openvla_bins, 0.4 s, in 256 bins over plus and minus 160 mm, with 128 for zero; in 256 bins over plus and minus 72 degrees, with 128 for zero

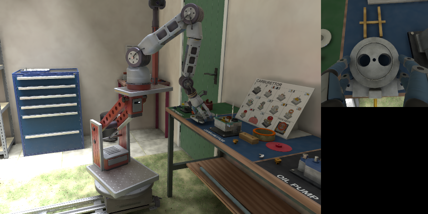R 272 52 1522, 48 79 38, 33 24 -91, 109, tips 19 -62 148, 18 62 147, -18 57 147, -18 -57 147. Base. Camera 473, 1 -97 -25

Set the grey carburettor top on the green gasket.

130 122 124 128 128 128 190 128 124 129 128 132 130 128 132 130 128 124 129 128 128 128
